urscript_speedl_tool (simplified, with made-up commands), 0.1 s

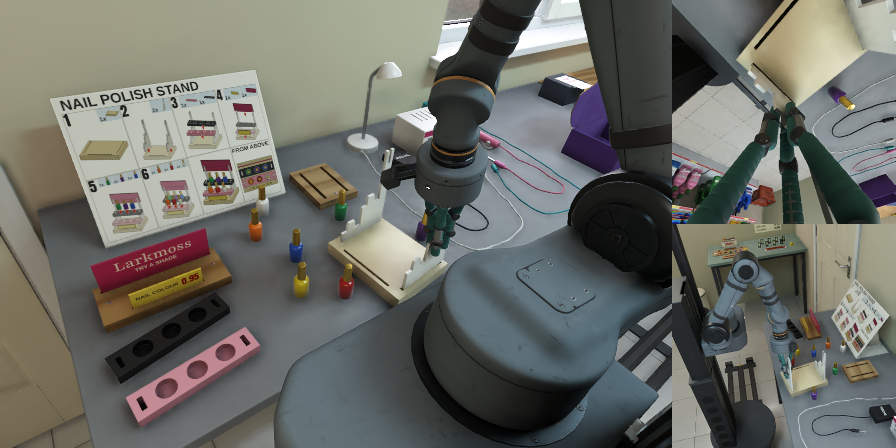R 218 481 539, 14 98 12, -67 1 74, 11. Base. Camera 582, 5 64 77, 100 -8 0

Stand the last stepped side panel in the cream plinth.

speedl(in_tool([0.002, -0.002, 0.015, 0.00, 0.00, 0.00]), a=5)
rq_move(255)
set_base([0.000, 0.000, 0.00])
